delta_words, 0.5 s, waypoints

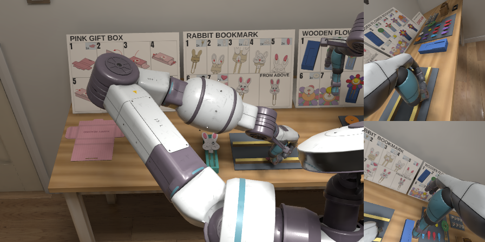R 461 757 1014, 0 100 0, 17 0 99, 119, tips 21 -14 152, 30 130 154, 6 130 155. L 324 1028 914, 1 100 -1, -75 0 -66, 0, tips 24 -45 133, 27 -71 135, 9 -55 79. Base. Camera 1049, -1 68 73, 100 1 0

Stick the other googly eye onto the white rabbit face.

R right 0 L left 40 up 29 away 11 ccw 1t500497499i501503499m500500501
